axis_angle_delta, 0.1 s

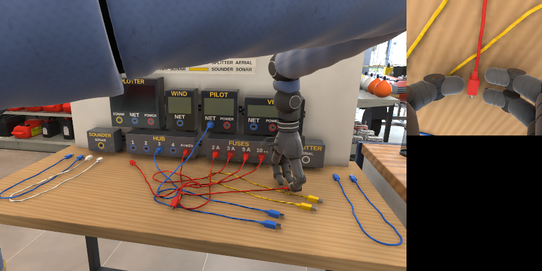R 758 -568 15, 3 -8 -100, 90 43 -1, 24, tips 0 -24 159, 15 22 160, -15 22 160. Base. Camera -103 -538 413, 93 26 -28, 27 -96 0

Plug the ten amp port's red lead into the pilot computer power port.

position: 0.0 0.1 -0.7; rotation: 0.19 -0.97 0.17 0.3; gripper: 2.4; thumb: 0.0 0.0 0.0; index: 0.0 0.1 0.0; middle: 0.0 0.0 0.0
base: 0.0 0.0 0.0
